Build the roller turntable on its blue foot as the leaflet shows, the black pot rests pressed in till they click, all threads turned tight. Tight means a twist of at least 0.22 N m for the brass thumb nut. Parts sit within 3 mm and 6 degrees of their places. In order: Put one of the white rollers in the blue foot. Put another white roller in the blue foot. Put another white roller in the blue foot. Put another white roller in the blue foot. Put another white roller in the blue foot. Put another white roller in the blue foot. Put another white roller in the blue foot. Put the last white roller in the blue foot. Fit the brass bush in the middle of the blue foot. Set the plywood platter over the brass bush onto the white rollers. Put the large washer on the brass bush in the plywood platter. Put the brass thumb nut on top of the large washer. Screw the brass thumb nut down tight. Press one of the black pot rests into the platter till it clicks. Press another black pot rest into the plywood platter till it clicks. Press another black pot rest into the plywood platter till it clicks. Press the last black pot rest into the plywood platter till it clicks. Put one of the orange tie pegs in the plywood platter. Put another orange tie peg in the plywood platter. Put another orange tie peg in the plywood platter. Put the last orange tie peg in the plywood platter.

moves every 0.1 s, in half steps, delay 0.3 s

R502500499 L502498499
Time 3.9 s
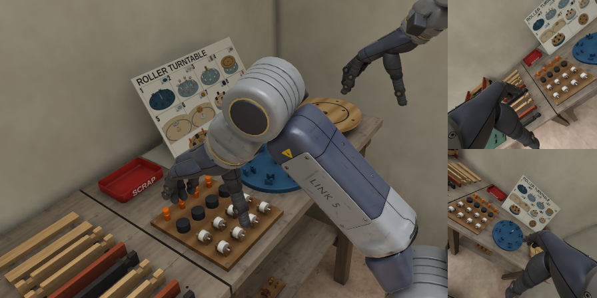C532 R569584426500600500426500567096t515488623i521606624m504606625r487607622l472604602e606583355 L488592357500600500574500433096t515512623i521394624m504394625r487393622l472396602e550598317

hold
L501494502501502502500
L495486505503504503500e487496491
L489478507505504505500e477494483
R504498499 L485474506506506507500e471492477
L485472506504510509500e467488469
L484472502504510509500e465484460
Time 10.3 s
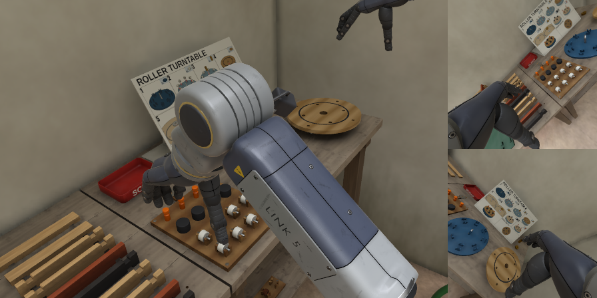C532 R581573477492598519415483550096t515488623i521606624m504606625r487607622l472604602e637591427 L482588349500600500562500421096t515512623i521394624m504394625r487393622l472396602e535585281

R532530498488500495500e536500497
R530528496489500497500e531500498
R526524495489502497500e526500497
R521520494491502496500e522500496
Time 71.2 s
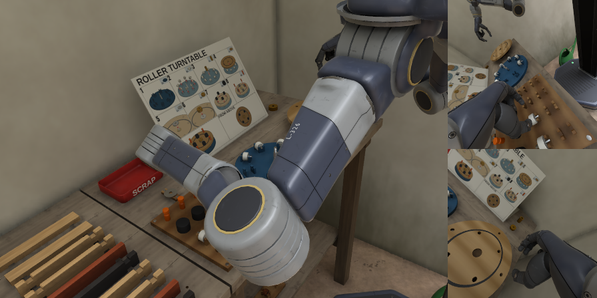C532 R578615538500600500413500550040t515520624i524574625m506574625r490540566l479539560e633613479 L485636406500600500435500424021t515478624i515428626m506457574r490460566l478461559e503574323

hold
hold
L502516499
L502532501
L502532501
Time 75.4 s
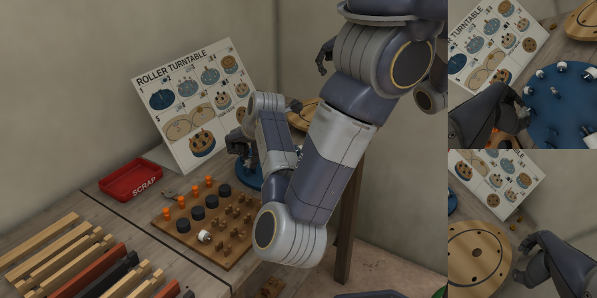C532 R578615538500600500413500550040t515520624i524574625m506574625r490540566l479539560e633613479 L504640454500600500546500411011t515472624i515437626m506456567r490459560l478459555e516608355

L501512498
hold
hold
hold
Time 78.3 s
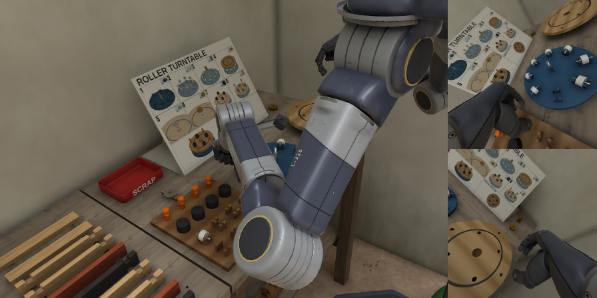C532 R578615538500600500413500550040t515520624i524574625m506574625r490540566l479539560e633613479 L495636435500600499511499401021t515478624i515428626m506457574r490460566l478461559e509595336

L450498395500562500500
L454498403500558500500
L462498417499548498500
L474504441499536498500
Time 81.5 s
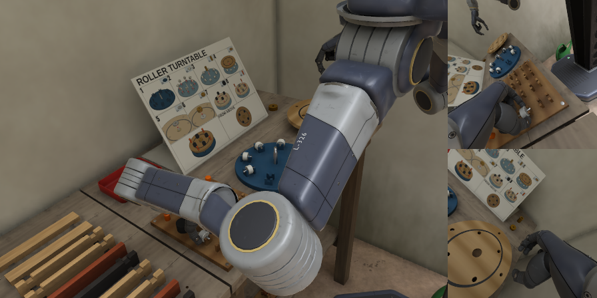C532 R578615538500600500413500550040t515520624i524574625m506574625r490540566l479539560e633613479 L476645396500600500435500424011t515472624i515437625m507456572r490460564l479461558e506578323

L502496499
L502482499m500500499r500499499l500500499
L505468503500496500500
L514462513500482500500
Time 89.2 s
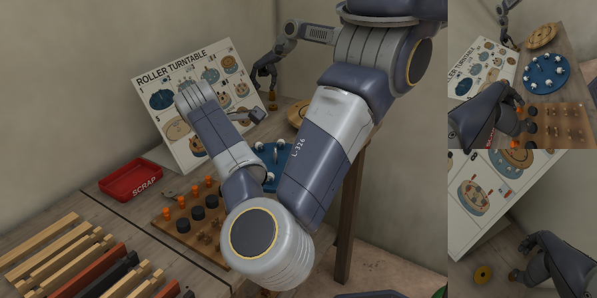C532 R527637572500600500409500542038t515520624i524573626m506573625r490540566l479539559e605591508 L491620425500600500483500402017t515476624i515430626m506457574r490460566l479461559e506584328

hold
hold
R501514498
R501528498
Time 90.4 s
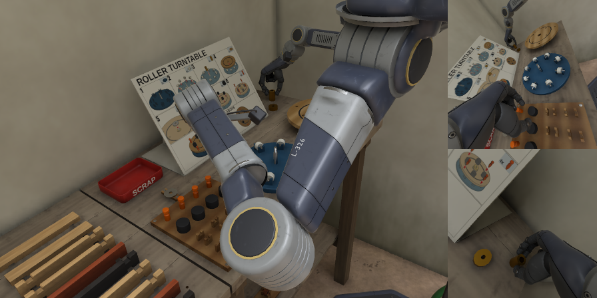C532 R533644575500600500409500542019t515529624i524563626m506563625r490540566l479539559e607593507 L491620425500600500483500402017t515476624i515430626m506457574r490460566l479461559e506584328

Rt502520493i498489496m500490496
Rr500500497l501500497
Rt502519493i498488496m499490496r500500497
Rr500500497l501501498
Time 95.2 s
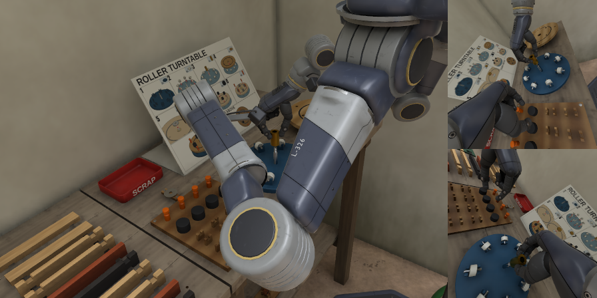C532 R523625464500600500400500509015t514531624i523560625m505561625r490543556l478542551e613615476 L491620425500600500483500402017t515476624i515430626m506457574r490460566l479461559e506584328

hold
hold
R503500497
R503504497
R501516498
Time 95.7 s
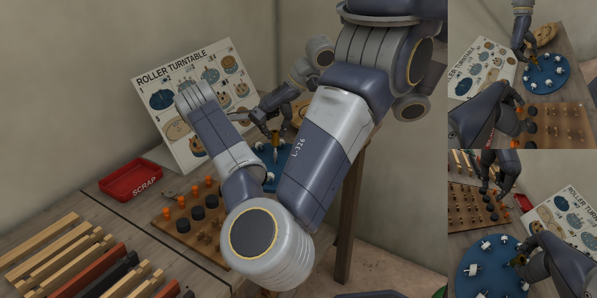C532 R523625464500600500400500509015t514531624i523560625m505562625r490543556l478542551e613615476 L491620425500600500483500402017t515476624i515430626m506457574r490460566l479461559e506584328

R502528499
R502534499
R504538499
R504540501
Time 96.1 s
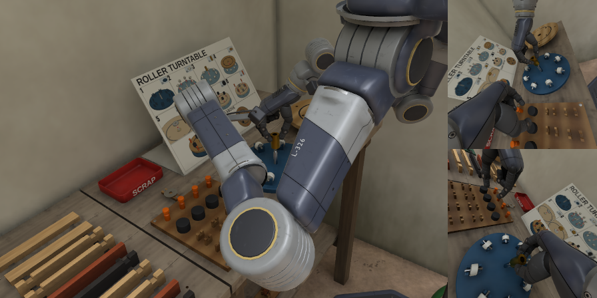C532 R523629464500600500400500509015t514531624i523561625m505562625r490543556l478542551e615616473 L491620425500600500483500402017t515476624i515430626m506457574r490460566l479461559e506584328

R502538501
R502530499
R502522499
R502512499
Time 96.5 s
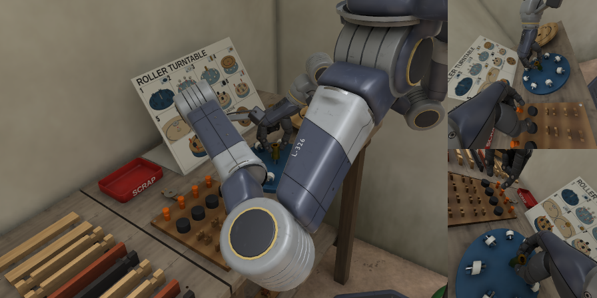C532 R523637464500600500400500509015t514531624i523561625m505562625r490543556l478542551e619618468 L491620425500600500483500402017t515476624i515430626m506457574r490460566l479461559e506584328

hold
hold
Lt500501501i500498500m500500501
Lt500509502i501489502m499499512
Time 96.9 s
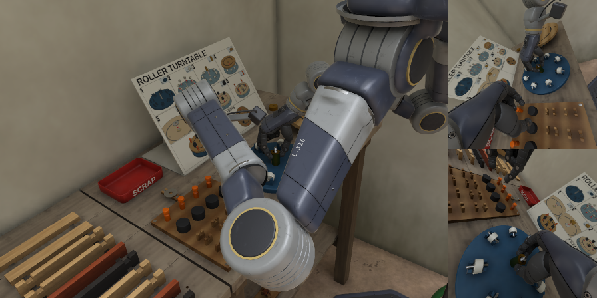C532 R523641464500600500400500509015t514531624i523560625m505561625r490543556l478542551e621618464 L491620425500600500483500402017t515476624i515430626m506457574r490460566l479461559e506584328

Lt500521502i503477502m499488533
Lt500530499i507471499m498458546
Lt500526497i506477496m500446536
Lt500516497i505488497m501454515
Lm502474501
hold
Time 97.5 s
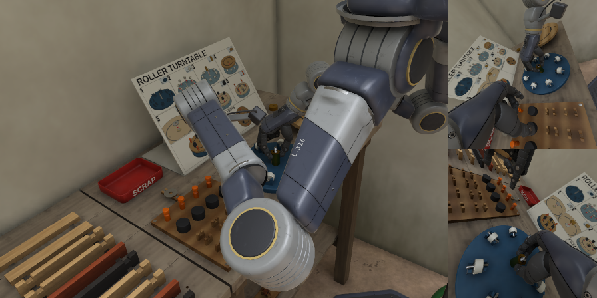C532 R523641464500600500400500509015t514531624i523560625m505561625r490543556l478542551e621618464 L491620425500600500483500402058t515497626i519406627m505442611r490460566l479461559e506584328

hold
Rt504520493m500491496 Lm500499500
Rt502510497i499494498m500495498
Rt499500500i500499500m500500501
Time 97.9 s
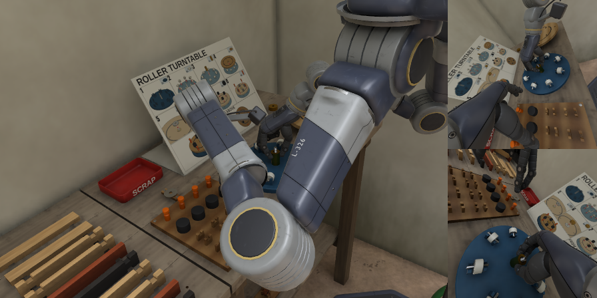C532 R523641464500600500400500509015t514531624i523560625m505561625r490543556l478542551e621618464 L491620425500600500483500402096t515512623i524394624m506394625r490460566l479461559e506584328

Rt499499500i500502500m500502500
Rt500498500i500503500m500503500
Rt500497500i500504500m500504500
Rm500503500
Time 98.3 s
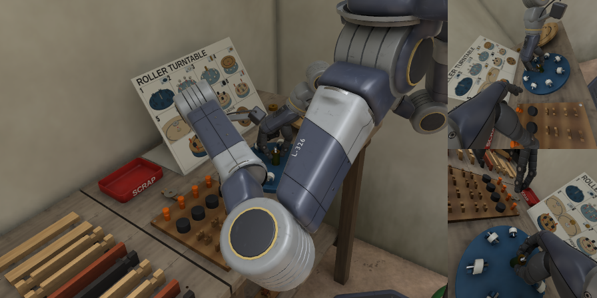C532 R523641464500600500400500509018t514529624i523561625m505562625r490543556l478542551e621618464 L491620425500600500483500402096t515512623i524394624m506393625r490460566l479461559e506584328

Rt500499500i500503500m500502500r500499502l500499501
Rt501500500m500501500r500498504l501497503
R502490501i500502500m501501500r500499503l501498505 L508498506498494499500t500487502i500508501m500509500
R502474501r500499506 L517500518496482493500t500483502i500512501m500512500
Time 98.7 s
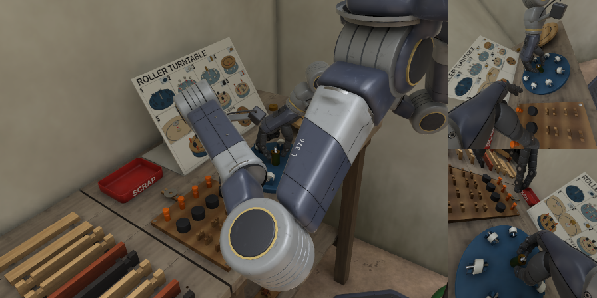C532 R523641464500600500400500509024t514526624i523565625m505566625r490543556l478542551e621618464 L491620425500600500483500402096t515512623i524394624m506393625r490460566l479461559e506584328

R507456504500502500500t500492500i500508500m500509500l500500502 L528502534495468487500i500513500m500511500
R514440513498504501500i500508500m500508500r500499505l500500502 L537504548492454484500t500491500i500511500m500512500
R524442529491516498500r500500502e488492532 L545504554491446480500t500491499i500512500m500512500
R537462546484536494500r500500502l500500502 L548504556490444478500t500490500i500512500m500512500
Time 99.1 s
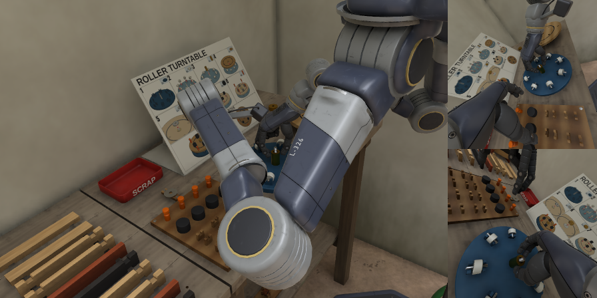C532 R523637464500600500400500509027t515526624i523568625m506568625r490541562l479539556e619618467 L493620428504600499492499400079t515498625i524405626m506403625r490460566l479461559e504585331

R549482560479550491500 L546504556491444480500t500490500i500510500m500512500
R555494566477554490500l501500502 L546504556491444480500t500497500i500501500m500502500
R558500570477552490500 L545504554490444478500i500503500m500502500e486524580
R558502572477552490500 L545506554490444478500i500501500m500501500e488522582
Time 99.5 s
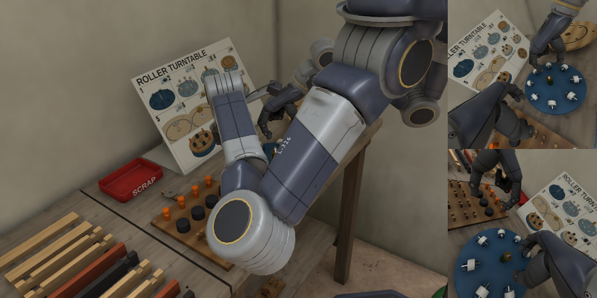C532 R527627470502600494403503523042t514519624i524575625m506575625r490540565l478539557e618617471 L501621438519598496526491404056t515489625i524419626m506416626r490460566l479461559e501590340

R560502571477552490500 L545506554491444480500t500496499i500504499m500504499r500500499l500500499e498522585
R560500571479552489500 L545506552491444480500t500497500i500501500m500503500r500500501l500500501e504522586
R560500569479552489500 L547506552490444478500t500497500i500502500m500502500r501500500l501500500e508518585
R560500569479552489500 L547506552490444478500t500496500i500502500m500502500r500500498l500500498e510514586
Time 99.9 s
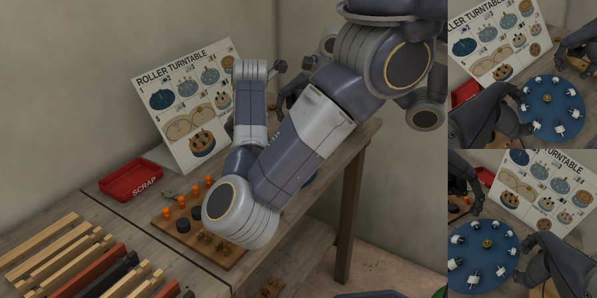C532 R541627486502596472424520562042t514518624i524575625m506575625r490540566l479539559e621618466 L513623452537593501564475428047t515485625i524424626m506422626r490460566l479461559e498597362

R560500569479554489500 L547504552491444480500t500499500i500499500m500501500r499500500l501500500e516508583
R560500569477554492500 L547506552491444480500t500501500i500499500m500499500r500500501l500500501e519506580
R560502569477552492500 L547506552492444477500m500499500e522504575
R559502567479552489500 L549506551492444477500e525502572
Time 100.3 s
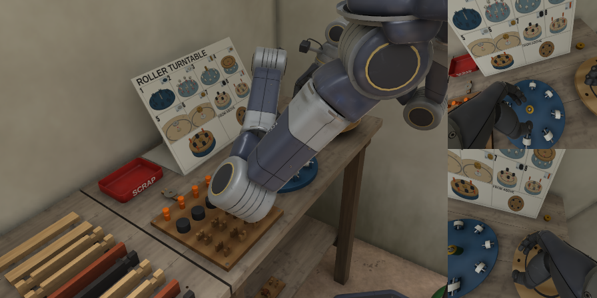C532 R552627500496591458451535580042t514518624i524575625m506575625r490540566l479539559e622618469 L522624463548587511581460458041t515481624i524426625m506425625r491460565l479461559e499600376

R561500567479552489500 L548504549491444480500e529498571
R558500565479552489500e521480550 L548504549491444480500e532496566
R558500565479552489500e550468565 L548506549492444477500e535494561
R563500566477552490500e563460566 L549506551492444477500
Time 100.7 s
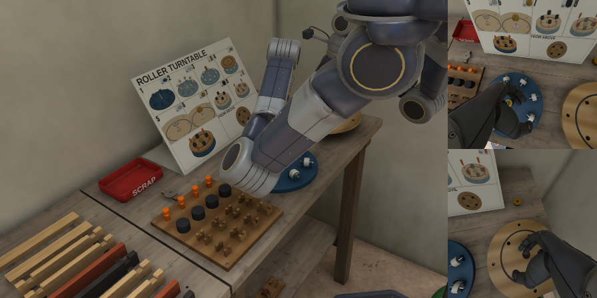C532 R565627515482583447489552585042t514518624i524575625m506575625r490540566l479539559e622616475 L533625476554580527583445497042t515482624i524425625m506425625r490460566l479461560e504600394

R559502561479550491500e556460556 L546506548491446480500
R551504553481546492500e540466543 L542506543491448480500
R537508538486534493500e524478527 L531512531494462485500
R517516518493516496500e509492510 L514520515498482492500
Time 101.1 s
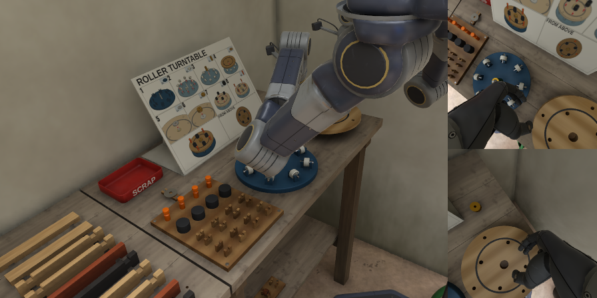C532 R578627530465575443526566571042t514518624i524575625m506575625r490540566l479539559e631610487 L543626488551574544566433535042t515482624i524425625m506425625r491460566l479461560e512599408

R503516503e501500498 L505518503501494498500
R499508498502500499500 L501508498
hold
L499500498
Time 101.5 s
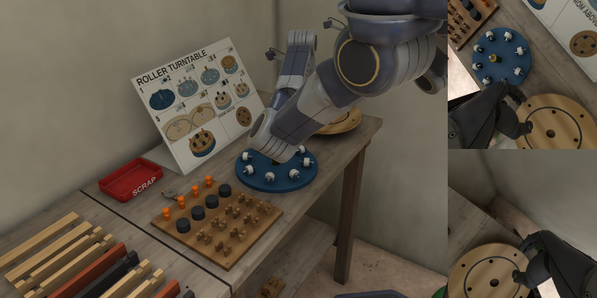C532 R586629539454570445545571554042t514518624i524575625m506575625r490540566l479539559e637605493 L550630496545571553546430555042t515482624i524425625m506425625r491460566l479461560e518598415

hold
hold
R499498496
R498498492 L499496496
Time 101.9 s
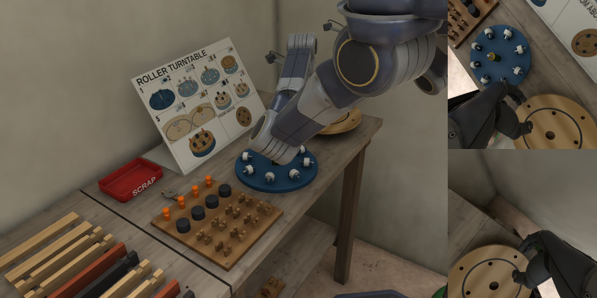C532 R586631539455571446545571554042t514518624i524575625m506575625r490540566l479539559e637605492 L550631496545571554545429554042t515482624i524425625m506425625r491460566l479461560e518599414

L498496494
R499496496
L499498498
R499498498
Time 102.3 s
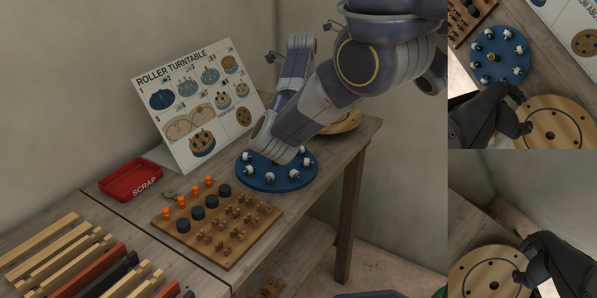C532 R585631539455571446545571554042t514518624i524575625m506575625r490540566l479539559e637605492 L550631496545571554545429554042t515482624i524425625m506425625r491460566l479461560e518599414

R499500498 L499500498
R499510496 L499510498
R499524496 L499524498
R501534498 L501536496
R501540498 L501542496
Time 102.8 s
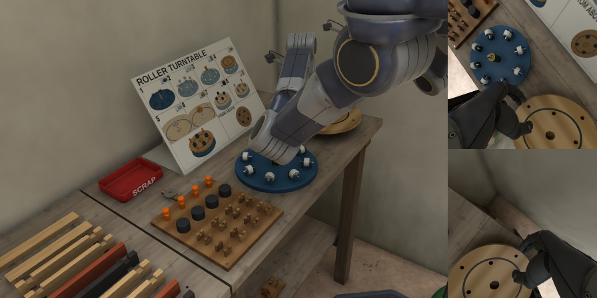C532 R585631539455571446545571554042t514518624i524575625m506575625r490540566l479539559e637605492 L550631496545571554545429554042t515482624i524425625m506425625r491460566l479461560e518599414

R498536494 L502536499
R496526491 L505526503
R493512487 L508512506
R490502486t501502500i500497500m500498500 L511502510t500497500i500502500m500502500
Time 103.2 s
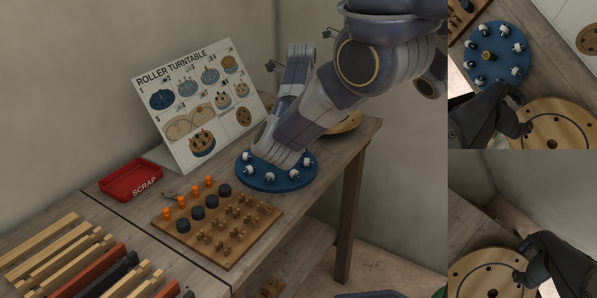C532 R585638539455571446545571554042t514518624i524575625m506575625r490540566l479539559e637607489 L550638496545571554545429554042t515482624i524425625m506425625r491460566l479461560e519601412

R493498489t501510500i500489500m500489500 L508498506t500489500i500511500m500511500
R498498494t500511500i500488500m500488500 Lt500488500i500512500m500512500
R499498496t500510500m500489500 Lt500489500i500511500m500511500
Rt500502500 L501498498t500498499i500501499m500501499
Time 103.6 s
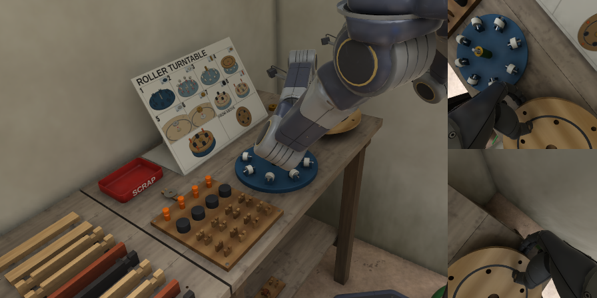C532 R583642537455571446545571554039t515519624i524573625m506574625r490540566l479539559e636609487 L552642498545571554546429554039t515480624i524427625m506426625r491460566l479461560e521601413

Rt500498500m500499499 Lt501495498i499502498m500500498r500500498l500500498
Rt500504499i499495499m500498499r500500499l500500499 Lt501490497i499505498m500503498r500500497l501500497
Rt501510497i499493498m500496498r500500497l500500497 Lm500504498
Rt501513496i499493497m500494497 Lt501491497i499508498m500506498r500500497l501499497
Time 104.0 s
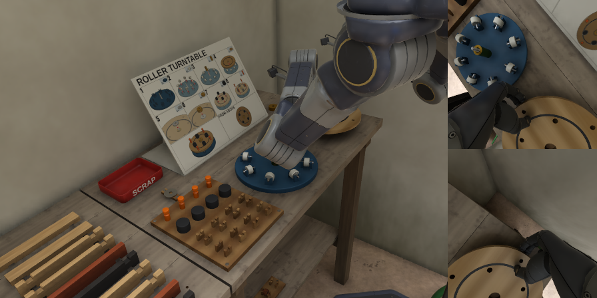C532 R583642537455571446545571554020t515529624i524565626m506562626r490540566l479539559e636609487 L552642498545571554545429554020t515471625i524435626m506436626r491460566l479461560e521601413

Rt501511497i499493498r500500497l501500497 Lm499506498r499500497
Rt501511497i499492498m499493497r500500497 Ll500500498
Rr500500497l501501498 Lt501491498i499507499r500500497l500500498
Rr500500497l500500498 Ll500500498
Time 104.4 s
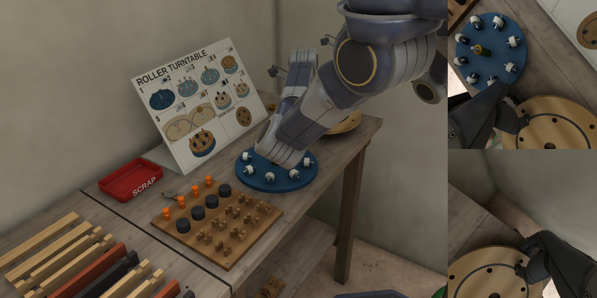C532 R583642537455570446545571554017t515531623i523563625m506562625r490540564l479539557e636609487 L552642499545571554545429554017t515468623i524435625m507436624r491460563l479461556e521601413

Rr500500497l500500498
R501488498 L499488498r500499498l500499498
R499476498m500494498r500501497l500501498 L499476498
R497458495e505488519 L498458494
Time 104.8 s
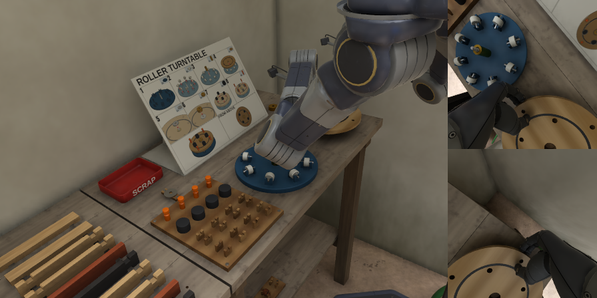C532 R583642537454570445545571554016t515531623i523562625m506561625r490540561l479540554e636609487 L552642498545571554545429554017t515468623i524436625m506437624r490460559l479460553e521601413

R496444491 L496444491i499507498r499499499l500499499
R486444479r499501499l500501499 L484444479e480488503
R471452462e507486519 L471454462e476496486
R457470445e511488512 L457470445r500499499e478512462
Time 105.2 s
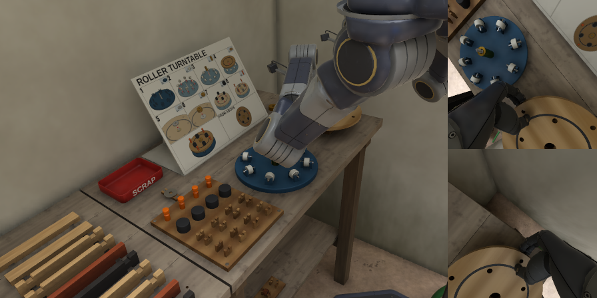C532 R583637536454570445545571554016t515531623i523562625m506561625r491541557l479540552e636608489 L552637498545571554545429554017t515468623i524436625m506437625r490459557l479459552e520600414

R447486433m500493497r500502499l500501500e500498500 L447488433e481522445
R441496426e488506495 L441498426e483526436
R439498427e493500504 L441498425e489524435
R442498428e498490517 L441500426e493522436
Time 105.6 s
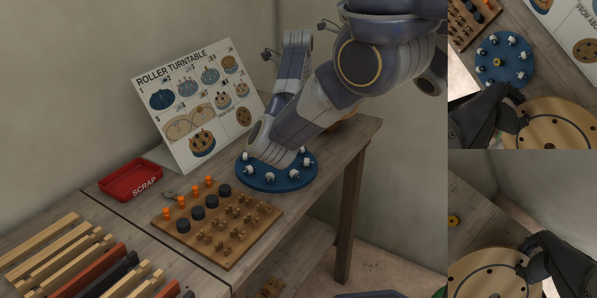C532 R577627529455571446545571554016t515531623i523562625m506561625r490542556l478541551e638605492 L545627491545570555545429554017t515468623i523436625m506437625r490458556l478458551e516600410

R444498428e501480529 L442500428
R442498428e496474538 L442500428
R441498426e487468545 L441498426
R441498426e476462552 L441498426
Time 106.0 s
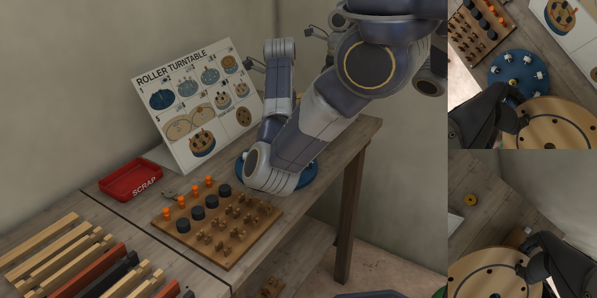C532 R562627511455571446545571554016t515531623i523562625m507561625r490543556l478542551e636604494 L531627473545570555545429554017t515468623i523436625m506437625r490458556l478458551e514608391

R442498428e466458552 L442500428
R448498435e456472536 L445500434e506506453
R454498442e448490516 L453500440e497498455
R466504455e457502503 L465508453e491496459
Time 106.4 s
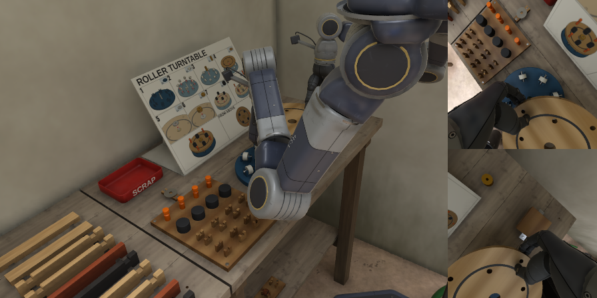C532 R551627497455571446545571554016t515531623i523562625m507561625r490543556l478542551e634599502 L519626459545570555545429554016t515468623i523436625m506437625r490458556l478458551e516611380

R475514469e472506497 L475516467e493494465
R487526483e490508492 L487526483e502498477
R498532494e501510489 L497532495e512504489
R502530499e506510490 L502530499
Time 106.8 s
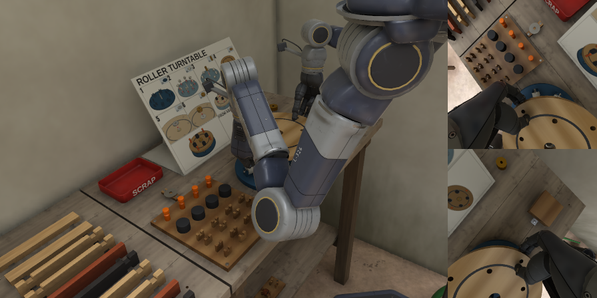C532 R539628484455570445545571554016t515531623i523562625m507561625r490543556l478542551e623596506 L508628446546570555545429554017t515468623i523436625m506437625r490458556l478458551e517611368

R502522501e505506495 L502524499
R502512499 L501514498
R501504498
Rt503511497
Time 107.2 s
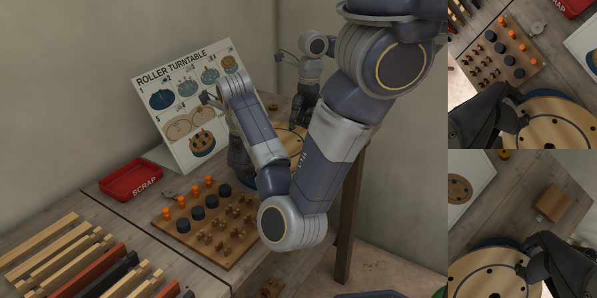C532 R538634483454570445545571554016t515531623i523562625m507561625r490543556l478542551e624598504 L507634445546570555545429554017t515468623i523436625m506437625r490458556l478458551e519612366

Lt500491498r500499500
R502498499502500499500
hold
hold
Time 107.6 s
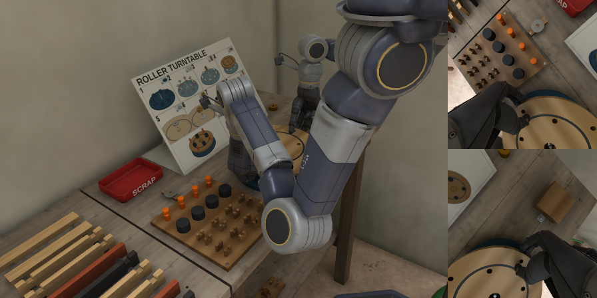C532 R538636483455570445545571554016t515531623i523562625m507561625r490543556l478542551e624598504 L507636445546570555545429554017t515468623i523436625m506437625r490458556l478458551e521613365

L504498499
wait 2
R502500499499502496500 L502502499495502497500
R502502499496502493500 L501504502493502496500
R502504499496500493500 L501506502493502498500
R501508498 L502508499496500499500
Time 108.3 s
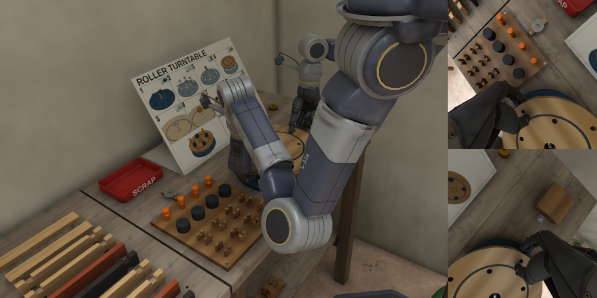C532 R538636483455570445545571554016t515531623i523562625m507561625r490543556l478542551e624598504 L507636445546570554545429554017t514468624i523436625m506436625r490457556l478458551e520613366

R501510498 L502510499
R503512497 L501512498500500500500
R501514498 L503514497
R502512499 L502512499
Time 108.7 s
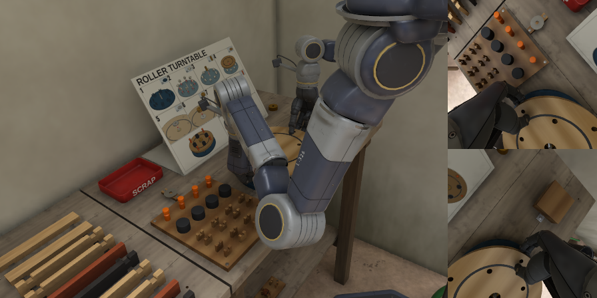C532 R538637483457571444548571552016t515531623i523562625m507561625r490543556l478542551e623598504 L507637445548571551543430556017t514468624i523436625m506436625r490457556l478458551e518612367

R502506499 L502506499
L502502499
hold
Ri499493498m499492496
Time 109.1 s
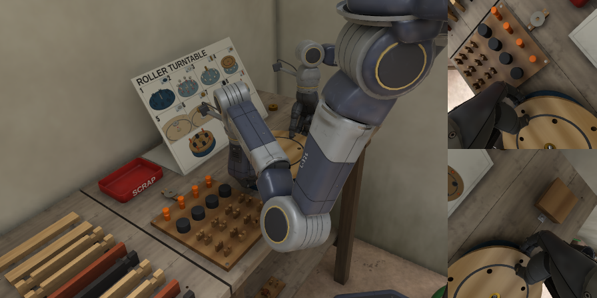C532 R539641483457570444548571552016t515531623i523562625m507561625r490543556l478542551e624599502 L507641445549570552543429556017t514468624i523436625m506436625r490457556l478458551e520613366

hold
hold
R502500499
hold
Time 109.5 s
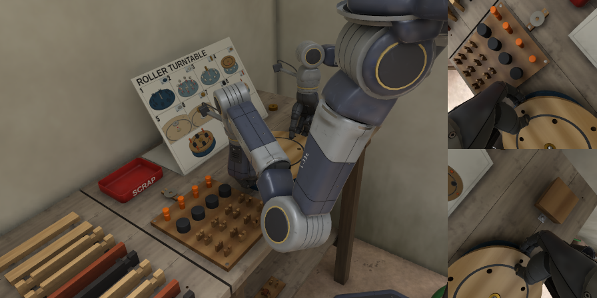C532 R539641483457570444548571552016t515531623i523562625m506561625r490543556l478542551e624599502 L507641445549570552543429556017t514468624i523436625m506437625r490457556l478458551e520613366

Lt502491497i499507498
hold
hold
hold
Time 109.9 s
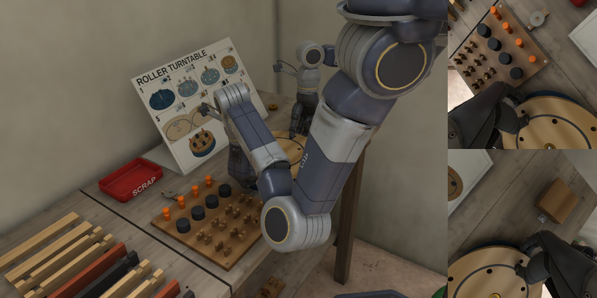C532 R539641483457570444548571552016t515531623i523562625m506561625r490543556l478542551e624599502 L507641445549570552543429556017t514468624i523436625m506437625r490457556l478458551e520613366

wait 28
Rt502510498
hold
hold
hold
hold
